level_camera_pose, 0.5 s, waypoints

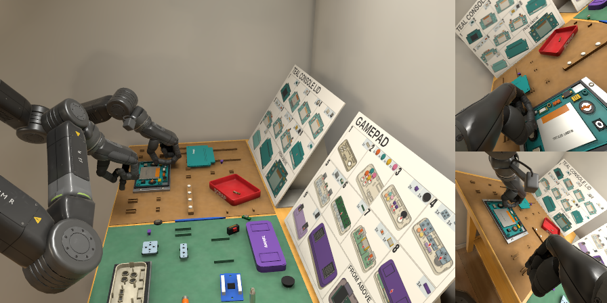R -258 472 866, 0 100 0, 83 0 56, 0, tips 21 44 80, 17 47 124, 6 43 74, -10 40 66, -22 38 60. L -186 528 1090, 1 100 0, -98 1 -18, 0, tips 17 -40 105, 19 -50 106, 7 -44 71, -10 -40 63, -21 -39 56. Base. Camera 538, 0 41 91, 100 1 0
R435618466500600500583500556000t500500500i500500500m500500500r500500500l500500500 L454632523501600500402501482000t500500500i500500500m500500500r500500500l500500500 B500500500

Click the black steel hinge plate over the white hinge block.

R436618467500600500583500556000t501501500 L453632523500600500402500482000t502485492i503513492m500500494r500499495l500499496
